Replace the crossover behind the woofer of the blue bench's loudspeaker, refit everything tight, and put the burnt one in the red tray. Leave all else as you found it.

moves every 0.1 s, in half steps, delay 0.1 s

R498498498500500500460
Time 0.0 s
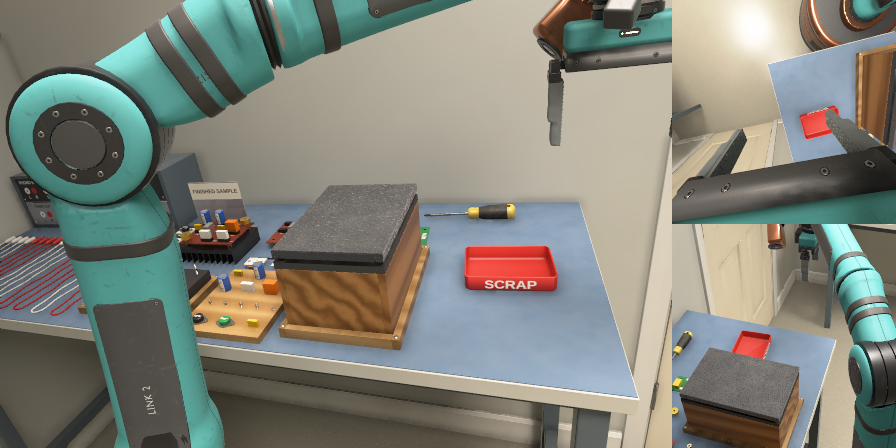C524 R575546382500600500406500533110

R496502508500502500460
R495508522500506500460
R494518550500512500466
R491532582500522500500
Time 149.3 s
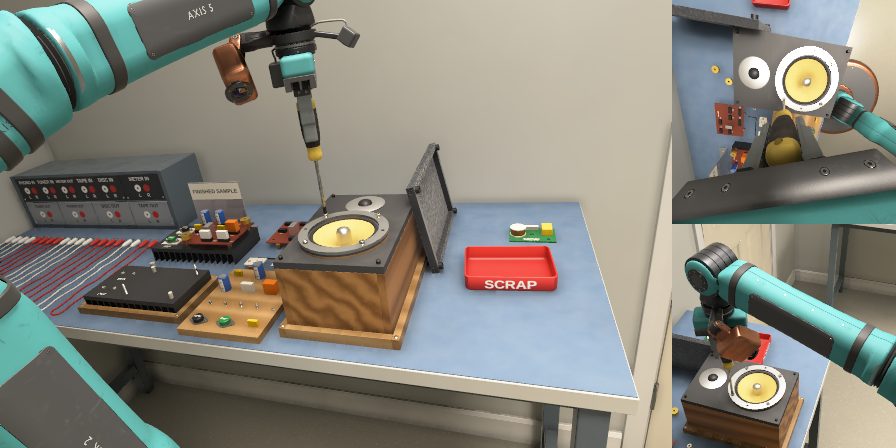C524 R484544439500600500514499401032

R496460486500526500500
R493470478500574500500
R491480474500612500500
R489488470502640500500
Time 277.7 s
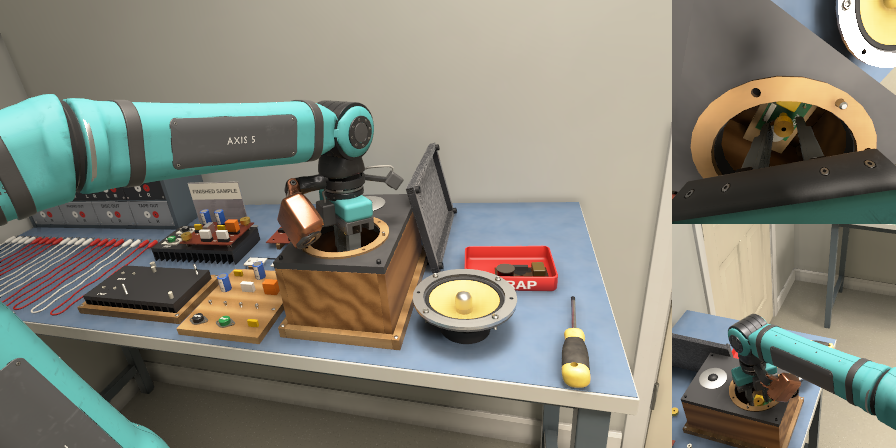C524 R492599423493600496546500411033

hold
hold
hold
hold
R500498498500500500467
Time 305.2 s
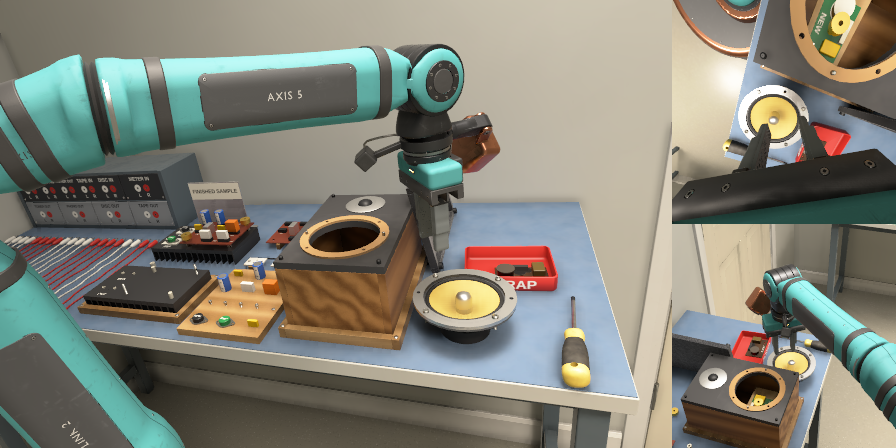C524 R527584403500600500469500595039

R537574477
R516566487
R504546494
hold
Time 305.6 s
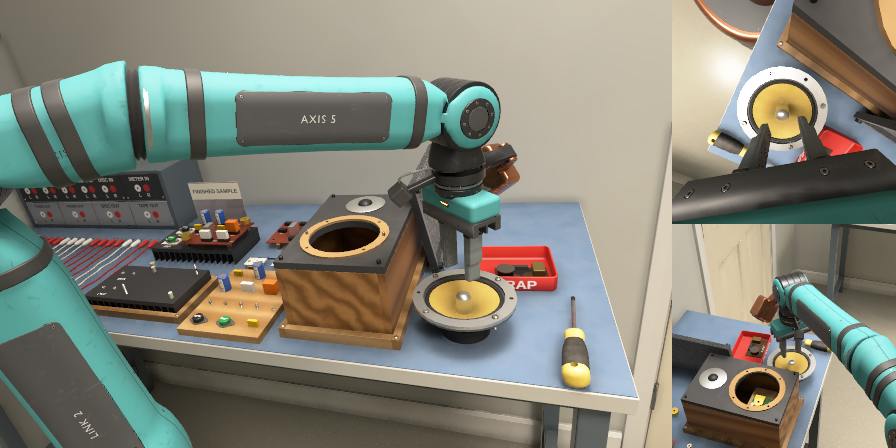C524 R534595399499600501457499590039

R498510498500500498500
hold
hold
hold
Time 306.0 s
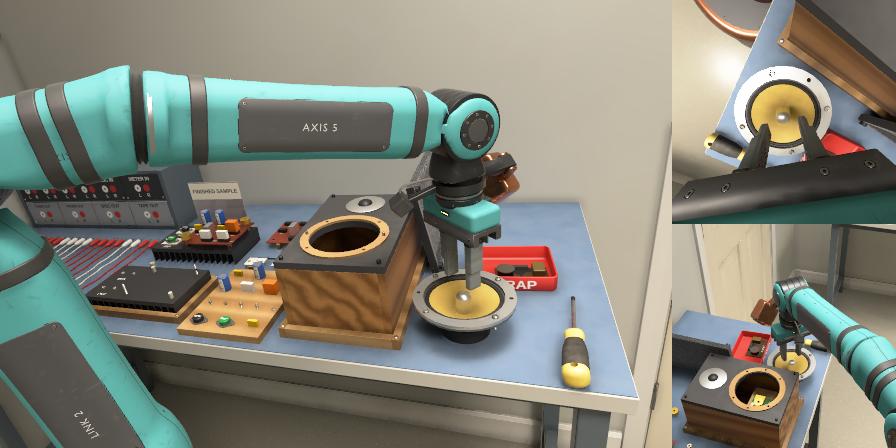C524 R534597399500600501457500590039

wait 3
R498512498
R500526498498500500500
R500542496
R500550498
R498548498
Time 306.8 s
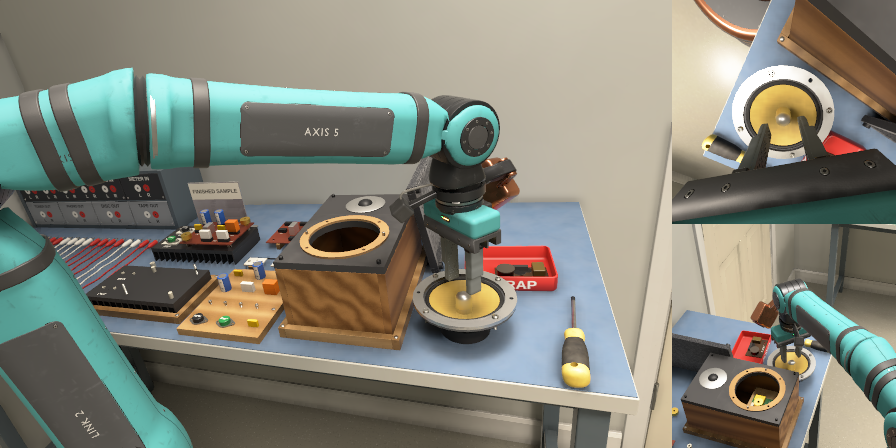C524 R534600399500600500457500590039

R498538498
hold
R498512498
hold
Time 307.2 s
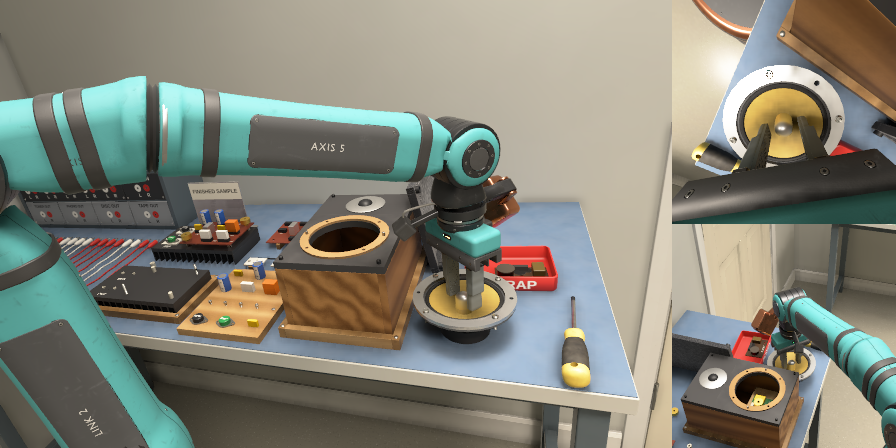C524 R534607399500600500457500590039

hold
hold
R498498500500500500462
hold
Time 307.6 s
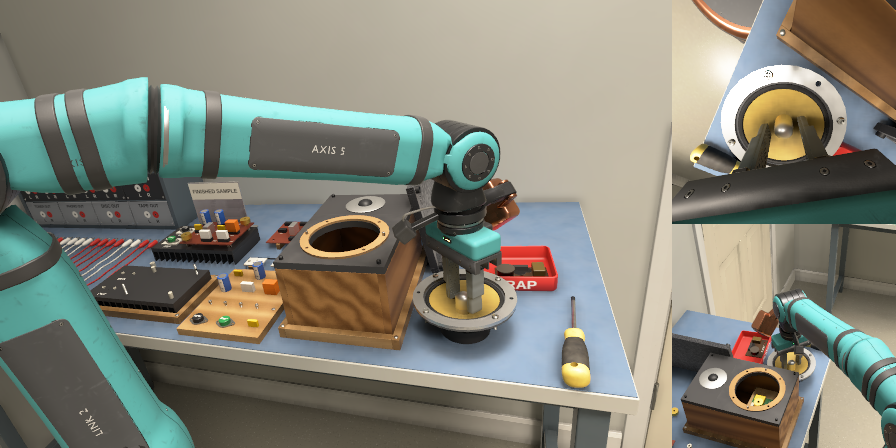C524 R534607399500600500457500590039

hold
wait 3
R498482498
R498464498
R496434498
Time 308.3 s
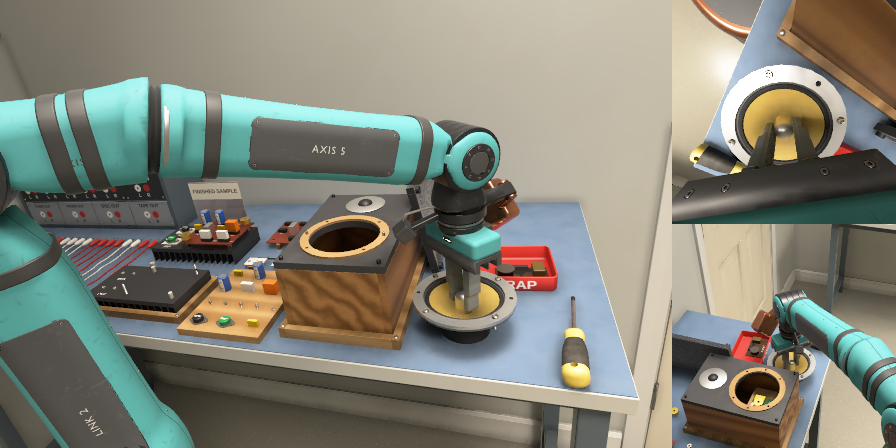C524 R534607399500600500457500590024

R496408500
R492386502
R488378504
R478368509
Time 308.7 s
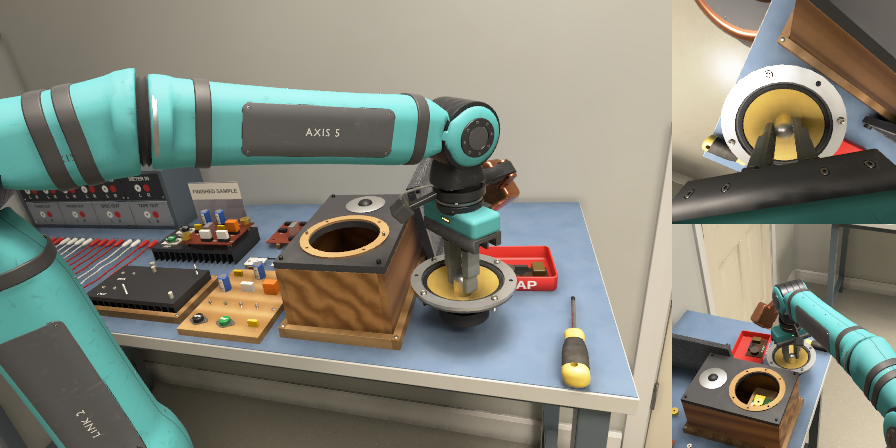C524 R534598399500600499457500590024

R468362515
R455358522
R443362530
R421380541
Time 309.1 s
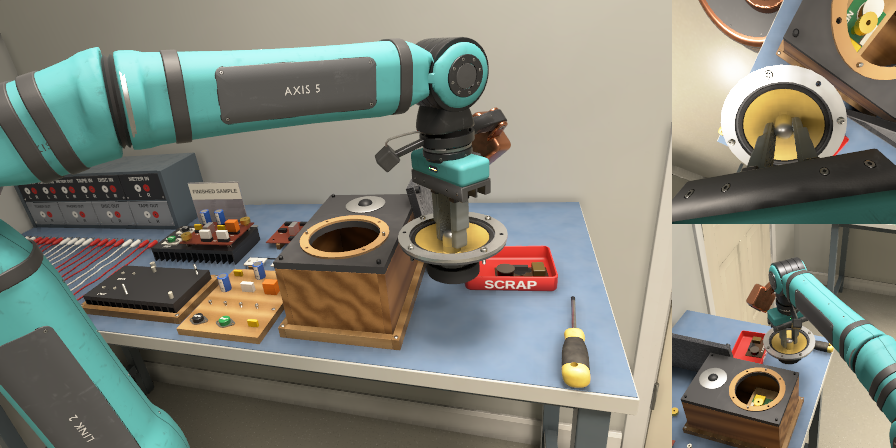C524 R530579401500600499457500590024

R402402551502498500500
R384434562
R372460566
R366478571
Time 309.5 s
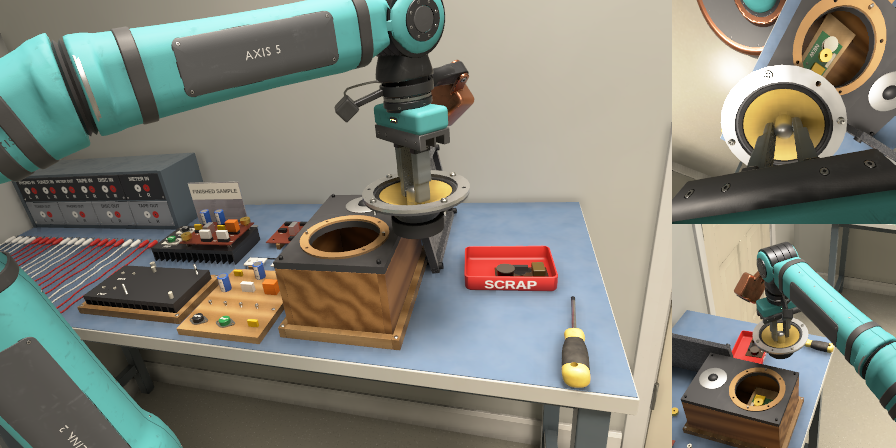C524 R516563409500600500457500590024

R368490570
R384506562
R404524549
R435548532
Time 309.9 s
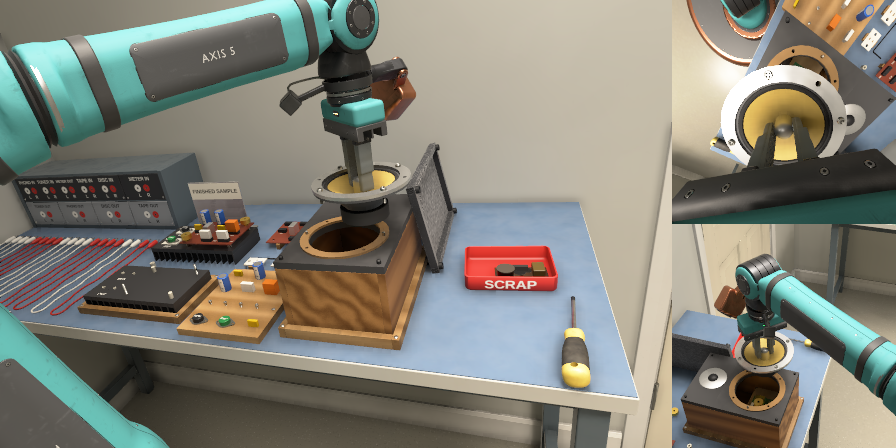C524 R498562420500600500456500590024

R463570517
R484578507
R494576500
R498562498
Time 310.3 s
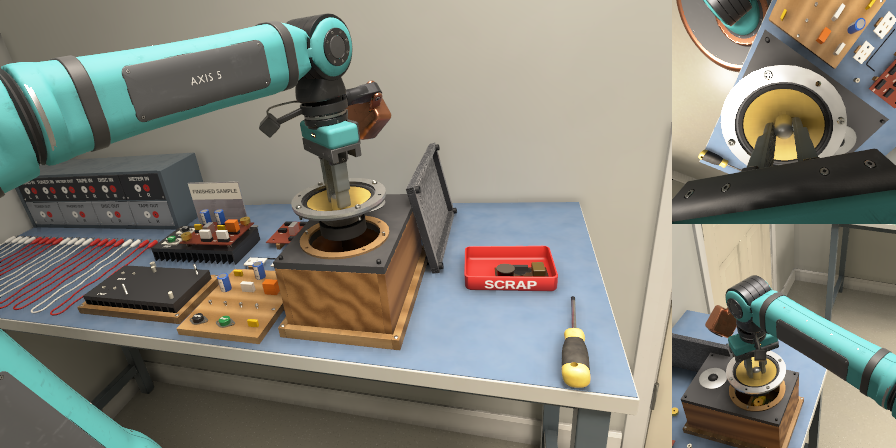C524 R492573423500600500456500590024

R498544498
R498524498
R498510498
hold
